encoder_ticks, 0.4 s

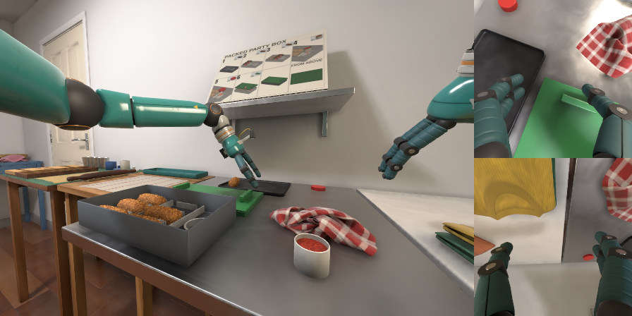R joints 98 67 -51 117 70 -94 -21, 555 -174 120, 44 0 -90, 0 100 0, 126, tips 0 -74 146, 12 73 147, -12 73 147. L joints 92 67 -55 81 -75 67 -133, 636 181 62, 19 -53 -83, -96 -29 -3, 92, tips 0 55 145, 12 -54 147, -12 -54 147. Torso joints 370. Base. Head 24 4. Camera 177 37 159, 91 40 -7, 40 -92 0
3163,2810,1463,3381,2843,981,1814,126,0,-74,146,12,73,147,-12,73,147,3093,2806,1424,2973,1196,2810,538,92,0,55,145,12,-54,147,-12,-54,147,370,0,0,2048,2318,2093

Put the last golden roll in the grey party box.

3136,2754,1423,3292,2728,1056,1778,96,0,-58,146,12,52,147,-12,52,147,3093,2806,1424,2973,1196,2810,538,92,0,55,145,12,-54,147,-12,-54,147,370,0,0,2048,2318,2094
